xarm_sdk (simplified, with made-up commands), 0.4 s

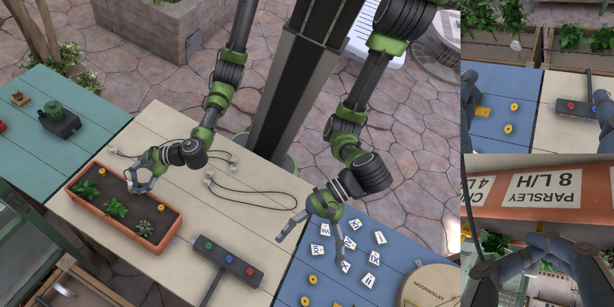R 722 -228 112, 66 -29 -70, 14 96 -26, 0, tips 0 3 137, 12 -5 139, -12 10 144. L 677 305 301, 75 19 -63, 13 -98 -13, 126, tips 0 75 145, 12 -74 147, -12 -74 147. Base. Camera 1002 153 1006, -53 -18 -83, -50 85 14
right.set_servo_cartesian([721.8, -227.8, 112.2, -159.8, 41.9, -174.7])
right.set_gripper_position(0)
right.move_thumb(0.0, 2.9, 136.8)
right.move_index(11.5, -4.9, 139.2)
right.move_middle(-11.5, 10.1, 144.0)
left.set_servo_cartesian([677.0, 305.3, 300.7, -168.0, -49.8, -1.5])
left.set_gripper_position(850)
left.move_thumb(0.0, 75.2, 145.4)
left.move_index(11.5, -74.1, 146.5)
left.move_middle(-11.5, -74.1, 146.5)
base.move(0.0, 0.0, 0.0)

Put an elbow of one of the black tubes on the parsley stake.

right.set_servo_cartesian([713.7, -228.3, 117.3, -160.2, 42.0, -175.4])
right.set_gripper_position(139)
right.move_thumb(0.0, -18.5, 145.2)
right.move_index(11.5, 18.0, 146.2)
right.move_middle(-11.5, 18.5, 147.1)
left.set_servo_cartesian([675.9, 303.2, 301.8, -167.9, -49.9, -1.6])
base.move(0.0, -0.4, -0.1)
